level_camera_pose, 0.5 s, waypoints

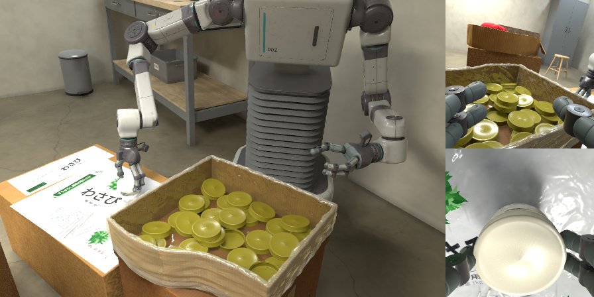R -326 710 1083, -7 99 -8, 78 0 -62, 72, tips 0 -46 145, 12 43 146, -12 44 146. L 286 494 879, -96 0 -28, -27 -15 95, 61, tips 0 40 146, 12 -38 147, -12 -38 147. Camera 1122, 1 46 89, 100 -1 0
R419677521493599492578500438072t500500500i500500500m500500500 L572623470404500472473485595061t500500500i500500500m500500500

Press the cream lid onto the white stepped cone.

R420680521487599502577512438057t500545486i500464492m500461491
